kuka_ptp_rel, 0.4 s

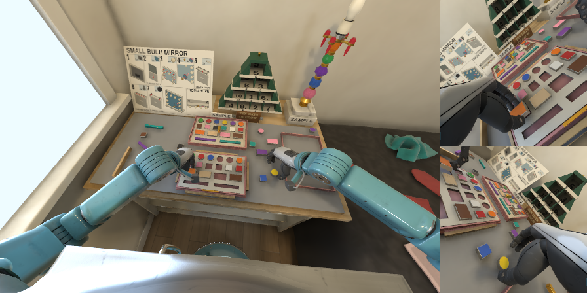R joints 28 48 -44 125 27 -67 35, 436 -181 817, 2 1 -100, 92 38 2, 54, tips 15 12 124, 21 81 125, 4 81 125. L joints 22 30 -41 128 10 -91 49, 407 136 817, -6 -5 -100, -100 4 6, 21, tips 15 -28 124, 21 -64 126, 4 -65 125. Torso joints 285. Base. Head 4 54. Camera 150 5 1331, 59 4 -81, 7 -100 0

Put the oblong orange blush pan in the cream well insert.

R: PTP_REL {A1 -1.56, A2 -0.55, A3 -0.65, A4 -2.09, A5 -1.81, A6 2.59, A7 -0.32}
R: GRIP(47.8)
R: SET_thumb({thumb_x 0.1, thumb_y 4.3, thumb_z 0.0})
R: SET_index({index_x 0.0, index_y -2.2, index_z 0.0})
R: SET_middle({middle_x 0.0, middle_y -2.1, middle_z 0.0})
L: PTP_REL {A1 -0.61, A2 -0.13, A3 -0.42, A4 -1.23, A5 -0.80, A6 1.57, A7 0.05}
L: GRIP(6.3)
